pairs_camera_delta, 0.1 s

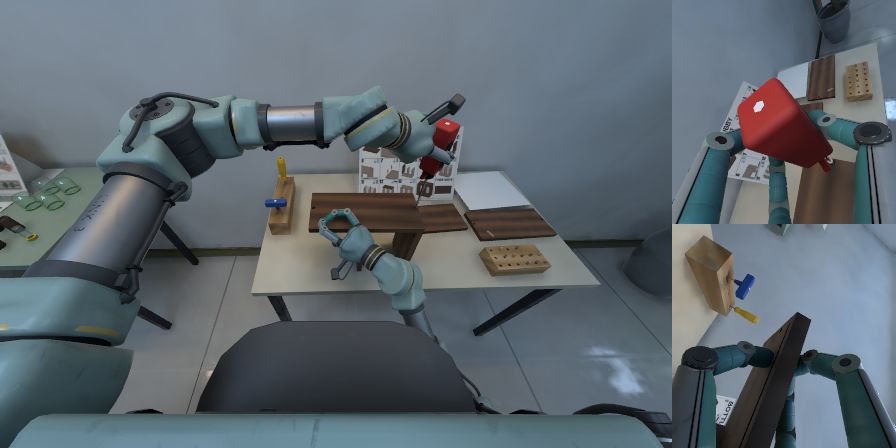R -30 -10 596, -71 -53 46, 0 -65 -76, 10, tips 0 -19 132, 3 7 132, -8 8 131. L 216 -172 494, 73 -8 68, 53 69 -50, 31, tips 0 37 146, 8 -15 142, -8 -14 141. Base. Head 0 49. Camera 688, 0 -66 -75

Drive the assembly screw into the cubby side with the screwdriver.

R: position x=+0 y=+0 z=+0 rotation rx=-0.3 ry=+0.1 rz=-0.1 grip=+3 thumb thumb_x=+0 thumb_y=+25 thumb_z=-23 index index_x=-18 index_y=-24 index_z=-25 middle middle_x=+23 middle_y=-16 middle_z=-27 | L: position x=-1 y=+5 z=+5 rotation rx=-0.4 ry=+0.2 rz=+1.0 grip=-15 thumb thumb_x=+1 thumb_y=-46 thumb_z=-26 index index_x=-12 index_y=+33 index_z=-19 middle middle_x=+1 middle_y=+30 middle_z=-9 | base forward=+0 left=+0 turn_left=+0.0
